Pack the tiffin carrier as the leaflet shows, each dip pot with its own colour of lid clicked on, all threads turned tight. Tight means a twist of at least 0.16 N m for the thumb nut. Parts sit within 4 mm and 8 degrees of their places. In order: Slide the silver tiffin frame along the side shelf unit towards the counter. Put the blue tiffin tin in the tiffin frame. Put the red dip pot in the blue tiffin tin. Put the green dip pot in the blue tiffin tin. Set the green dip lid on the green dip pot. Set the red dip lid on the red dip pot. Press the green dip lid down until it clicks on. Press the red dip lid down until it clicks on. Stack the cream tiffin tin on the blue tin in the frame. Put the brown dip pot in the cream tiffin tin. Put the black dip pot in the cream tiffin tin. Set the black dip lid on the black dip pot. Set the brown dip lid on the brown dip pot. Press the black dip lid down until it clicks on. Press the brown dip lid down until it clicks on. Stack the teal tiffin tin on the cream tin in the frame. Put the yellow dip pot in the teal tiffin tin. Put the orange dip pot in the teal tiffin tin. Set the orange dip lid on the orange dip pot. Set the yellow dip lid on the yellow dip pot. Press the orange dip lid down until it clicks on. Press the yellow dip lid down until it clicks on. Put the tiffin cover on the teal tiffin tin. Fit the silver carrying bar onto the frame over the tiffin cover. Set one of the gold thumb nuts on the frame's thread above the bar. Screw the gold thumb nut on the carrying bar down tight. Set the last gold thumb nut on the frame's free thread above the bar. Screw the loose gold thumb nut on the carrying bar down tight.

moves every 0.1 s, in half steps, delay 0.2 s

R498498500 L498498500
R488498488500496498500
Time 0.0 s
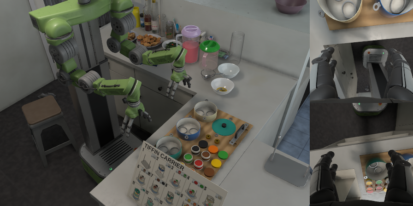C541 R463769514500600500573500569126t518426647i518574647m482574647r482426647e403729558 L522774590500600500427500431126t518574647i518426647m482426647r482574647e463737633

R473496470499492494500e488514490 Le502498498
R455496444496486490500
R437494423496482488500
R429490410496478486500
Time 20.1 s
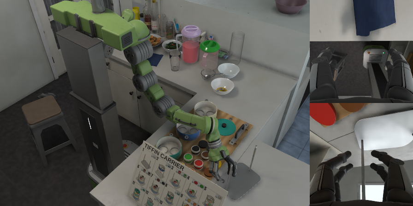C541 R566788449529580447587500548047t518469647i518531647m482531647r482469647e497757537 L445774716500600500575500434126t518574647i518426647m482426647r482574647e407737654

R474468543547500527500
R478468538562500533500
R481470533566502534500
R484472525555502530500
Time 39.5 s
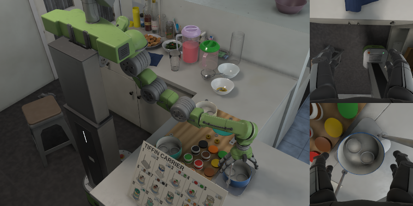C541 R585792463500600500600500509126t519416641i518583641m482583641r482416641e521736507 L438774691500600500577500436126t518574647i518426647m482426647r482574647e402737628

R472486513500522500500t500510505i500492505m500493505r500508505
R445478525500536500500t500513505i500488505m500490506r500512506e457526525 Le500502500
R410476535500518500500i500488504m500488505r500512504
R387478538500484500500t500506501i500489502m500487503r500512502
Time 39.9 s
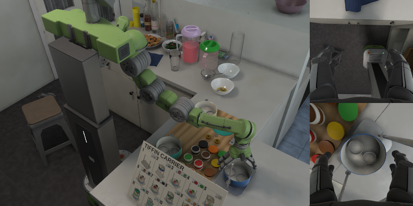C541 R581791465500600499600500500126t519423645i518579644m482581643r482420644e519737508 L438774691500600500577500436126t518574647i518426647m482426647r482574647e402737628

R383490539502446502500i500489501m500489501r500511501
R394498535503418504500t500502500i500488500m500489500r500512500
R403514530501406504500t500504500i500489500m500490500r500511500
R409524527501404504500t500509500i500490500m500490500r500511500
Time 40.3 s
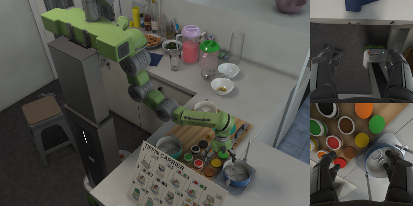C541 R560787472502600499598499518117t519431647i518564647m482565647r482436647e502745517 L438774691500600500577500436126t518574647i518426647m482426647r482574647e402737628

R415528526501406504500t500510500i500489500m500490500r500511500
R423528523500414502500t500510500i500489500m500490500r500511500
R440522516500436502500t500509500i500489500m500490500r500511500
R461514510500460502500t500509500i500489500m500489500r500511500
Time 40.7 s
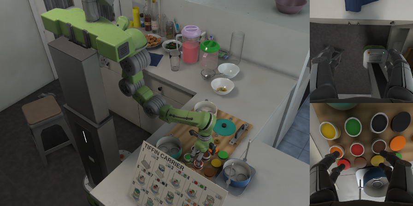C541 R541793479501600499561500579091t519442647i518549647m482551647r482451647e484748528 L438774691500600500577500436126t518574647i518426647m482426647r482574647e402737628

R482506503500482502500t500509500i500489500m500489500r500511500
R494504501502494502500t500509500i500495500m500489500r500505500
Rt500509500i500495500m500495500r500505500
Rt500509500m500495500r500503500
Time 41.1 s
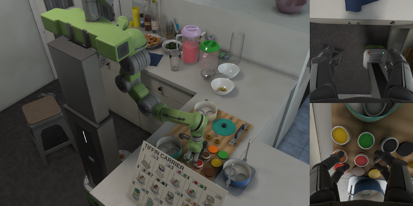C541 R536795480501600499545500589070t519452647i518538647m482541647r482462647e480749531 L438774691500600500577500436126t518574647i518426647m482426647r482574647e402737628

Rt500510500
Rt500505499i500489498m500488498r500511498
Rt500501500i500499500m500499500r500501500
R498502498t500505499i500495499m500495499r500505499
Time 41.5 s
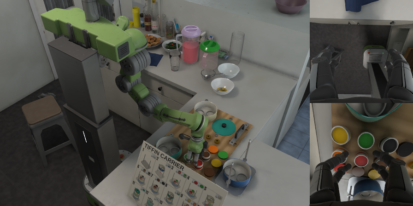C541 R536795480500600500545500589056t519464647i518535647m482535647r482465647e481749531 L438774691500600500577500436126t518574647i518426647m482426647r482574647e402737628

R498520498t500502500i500504500m500504500r500496500
R498536500i500503500m500503500r500497500
R498538500
R498528500
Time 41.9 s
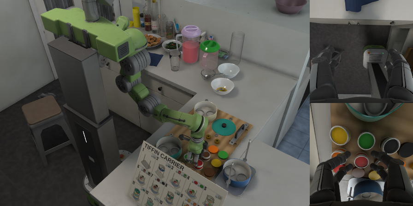C541 R536799480500600500545500589050t519467646i518532646m482532646r482468646e480751531 L438774691500600500577500436126t518574647i518426647m482426647r482574647e402737628

R498514500
R498504500
hold
hold
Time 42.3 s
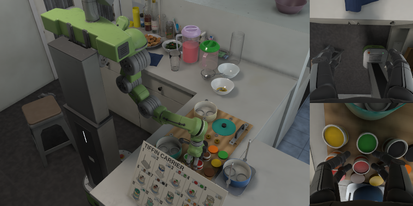C541 R536803480500600500545500589051t519467647i518534646m482533647r482466646e480752531 L438774691500600500577500436126t518574647i518426647m482426647r482574647e402737628

Rm500496500r500504500
Rm500497501r500503501
hold
Rm500497501r500503501
Rm500497501r500503501
Rm500496501r500503501
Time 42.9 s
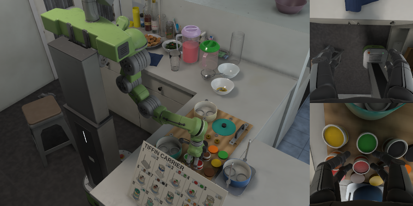C541 R536803480500600500545500589051t519467647i518534646m482531647r482469647e480752531 L438774691500600500577500436126t518574647i518426647m482426647r482574647e402737628

Rr500503501
Rm500495500
Rr500504500
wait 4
R498502498
hold
R498502498
hold
hold
R498490498
R498478498
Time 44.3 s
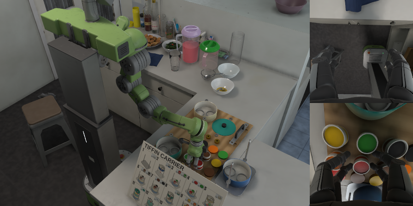C541 R536803480500600500545500589051t519467647i518534646m482529649r482470649e480752531 L438774691500600500577500436126t518574647i518426647m482426647r482574647e402737628

R500466498
R498464500
R498474500
hold
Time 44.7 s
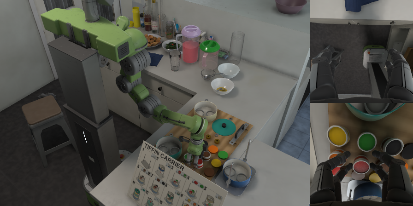C541 R536798480500600500545500589051t519467647i518534646m482529649r482470649e480751531 L438774691500600500577500436126t518574647i518426647m482426647r482574647e402737628

hold
hold
R519484491500504500500
R540468482500510500500
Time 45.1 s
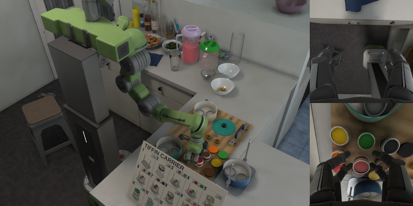C541 R536796480500600500545500589051t519467647i518534646m482529649r482470649e480750531 L438774691500600500577500436126t518574647i518426647m482426647r482574647e402737628

R567456475500514500500
R587454476500514500500
R602456480500510498500
R608460481500510498500
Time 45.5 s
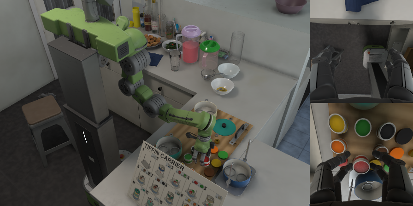C541 R546790476500600500551500586051t519467647i518534646m482529649r482470649e487746526 L438774691500600500577500436126t518574647i518426647m482426647r482574647e402737628

R608466477500510498500
R606470469498510498500
R600484454498512498500e585448452
R590500443497514496500e575444450
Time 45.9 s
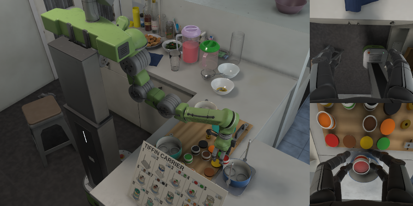C541 R568783472499600501557500582052t519467647i518534646m482529649r482470649e505738516 L438774691500600500577500436126t518574647i518426647m482426647r482574647e402737628

R567518449499510496500
R543528463499506494500
R519530481
R503524493497502496500
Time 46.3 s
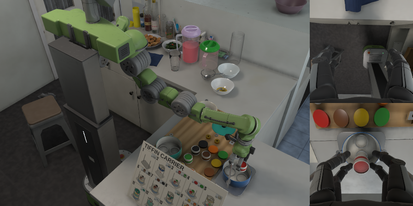C541 R585784462498600501563500577052t519467647i518534646m482529649r482470649e522727506 L438774691500600500577500436126t518574647i518426647m482426647r482574647e402737628

R496512501
R496504501
hold
hold
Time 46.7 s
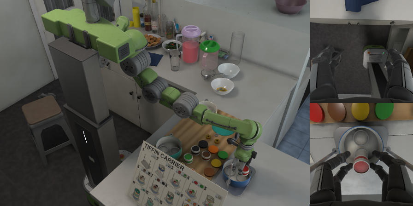C541 R587788461500600500564500576052t519467647i518534646m482529649r482470649e523728505 L438774691500600500577500436126t518574647i518426647m482426647r482574647e402737628

R498498498
hold
R498504500
R496516501
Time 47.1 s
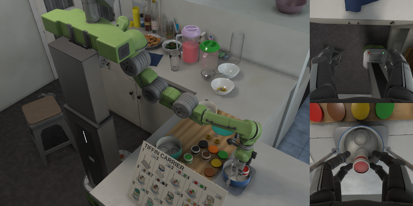C541 R587789460500600500564500576052t519467647i518534646m482529649r482470649e523728504 L438774691500600500577500436126t518574647i518426647m482426647r482574647e402737628

R496528501
R498534500
R498536500
R498536500
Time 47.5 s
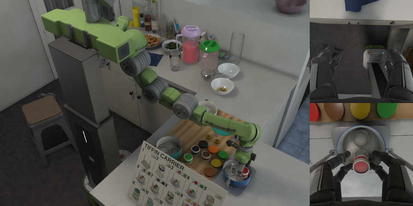C541 R587793461500600500564500576052t519467647i518534646m482529649r482470649e523729505 L438774691500600500577500436126t518574647i518426647m482426647r482574647e402737628

R496532501
R496524501
R496514501
hold
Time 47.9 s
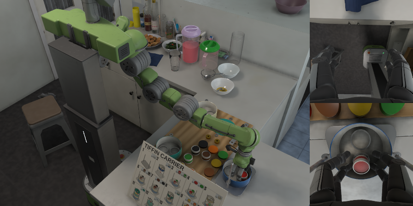C541 R587801461500600500564500576052t519467647i518534646m482529649r482470649e524732504 L438774691500600500577500436126t518574647i518426647m482426647r482574647e402737628

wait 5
R498496500
hold
hold
hold
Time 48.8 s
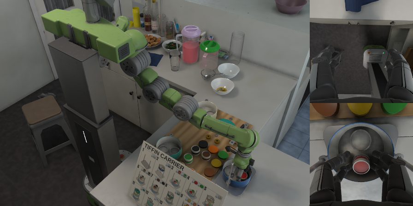C541 R587802461500600500564500576052t519467647i518534646m482529649r482470649e523732505 L438774691500600500577500436126t518574647i518426647m482426647r482574647e402737628

Rm500503500r500497500
Rm500505500r500495500
Rm500505500r500495500
Rr500498500
hold
Rr500501500
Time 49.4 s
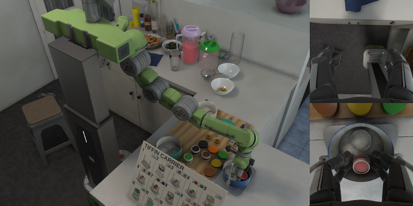C541 R587802461500600500564500576052t519467647i518534646m482531649r482467649e523732505 L438774691500600500577500436126t518574647i518426647m482426647r482574647e402737628

Rm500501500
Rr500502500
Rm500499500r500502500
Rm500498500r500501500
Rm500497501
Rr500499500
R496492499m500499500
R496468499m500500499
R494444501m500501499
R482434513
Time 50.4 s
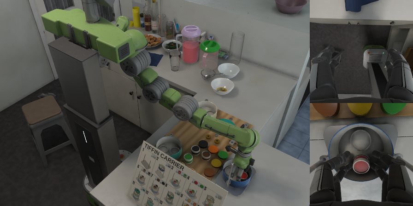C541 R587801461500600500564500576052t519467647i518534646m482529649r482468649e523732505 L438774691500600500577500436126t518574647i518426647m482426647r482574647e402737628

R462442528500498500500m500502499r500499499
R433456549500496500500m500503499r500498499
R407472565502492502500
R389490566503490504500m500502499r500499499
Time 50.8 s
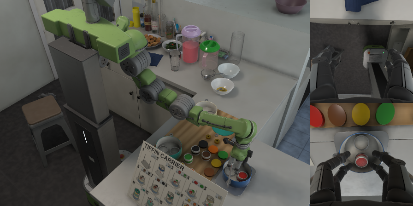C541 R580788466501600499563500577052t519466647i518534646m482531648r482468648e516735510 L438774691500600500577500436126t518574647i518426647m482426647r482574647e402737628

R382500559503488504500
R377508552503486504500r500500499
R376510546503486504500r500500499
R375514544503486504500
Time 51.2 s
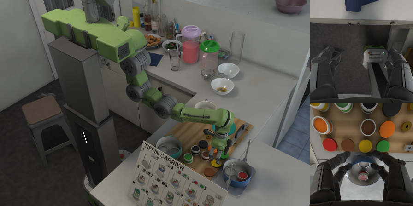C541 R560786477502600499558500581052t519466647i518534646m482533647r482467647e501742519 L438774691500600500577500436126t518574647i518426647m482426647r482574647e402737628

R377514544503484504500
R389512540503486504500
R406510533501488504500e432496553
R435508523e454494540
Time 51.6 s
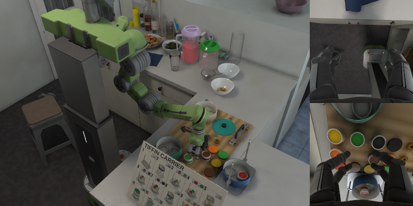C541 R533789487502600500548500588052t519466647i518534646m482533647r482467647e476747536 L438774691500600500577500436126t518574647i518426647m482426647r482574647e402737628

R461506512502496502500e473496523
R483506505502498502500e489498510
hold
hold
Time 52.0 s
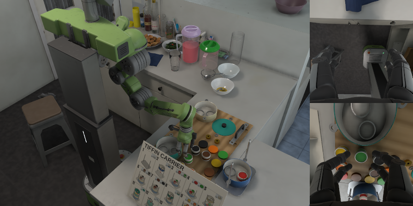C541 R524790490501600500545500589052t519466647i518534646m482533647r482467647e469747541 L438774691500600500577500436126t518574647i518426647m482426647r482574647e402737628

R498500498
R498502498m500501499r500499500
R498516498
R498534498m500501500
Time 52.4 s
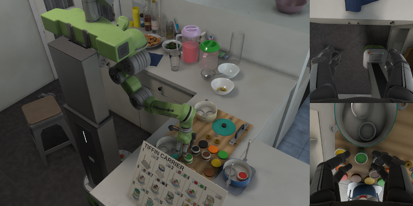C541 R524790490500600500545500589052t519466647i518534646m482533647r482467647e469746541 L438774691500600500577500436126t518574647i518426647m482426647r482574647e402737628

R498546498
R498550498
R500540500
R500528500
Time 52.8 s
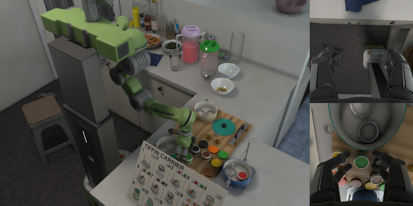C541 R524799490500600500545500589052t519466647i518534646m482534647r482466647e469751542 L438774691500600500577500436126t518574647i518426647m482426647r482574647e402737628

R498514500
hold
hold
hold
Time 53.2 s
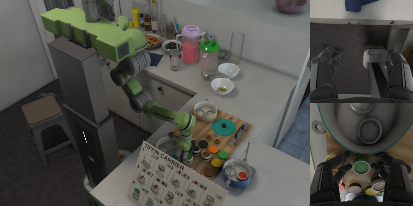C541 R524803490500600500545500589052t519466647i518534646m482534647r482466647e469753542 L438774691500600500577500436126t518574647i518426647m482426647r482574647e402737628

hold
hold
R500500498
hold
R500500498
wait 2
Rm500495500r500505500
Rm500497501r500503501
Rm500497501r500503501
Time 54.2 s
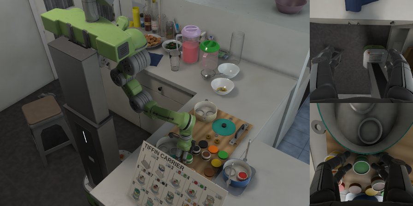C541 R524803490500600500545500589052t519466647i518534646m482533647r482467647e469753542 L438774691500600500577500436126t518574647i518426647m482426647r482574647e402737628

Rm500497501r500503501
Rm500496501r500503501
Rm500496500r500504500
Rm500495500r500504501
Rm500494499
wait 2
